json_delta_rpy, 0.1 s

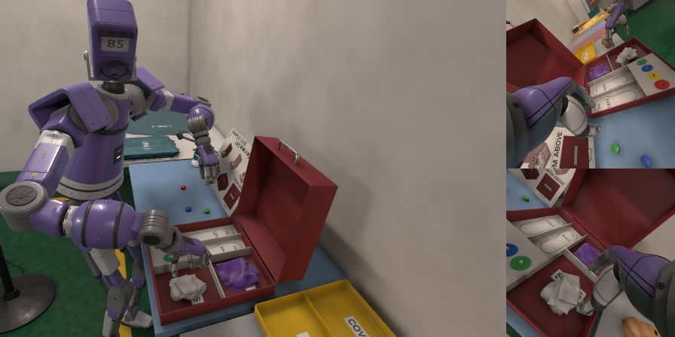R 461 -311 118, -1 0 -100, 68 74 -1, 70, tips 15 4 125, 23 89 126, 6 90 126, -10 40 66. L 363 98 194, 0 0 -100, -77 64 0, 34, tips 15 -22 124, 24 -71 125, 7 -72 125, -10 -40 66. Base. Camera 728 -969 806, -15 89 -44, 97 21 10

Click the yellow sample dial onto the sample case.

{"left": {"position": {"x": 4.1, "y": 11.6, "z": 4.9}, "grip": 0.44, "thumb": {"thumb_x": -0.2, "thumb_y": 5.6, "thumb_z": -0.2}, "index": {"index_x": -0.1, "index_y": -6.5, "index_z": -0.5}, "middle": {"middle_x": 0.0, "middle_y": -6.1, "middle_z": 0.0}}}
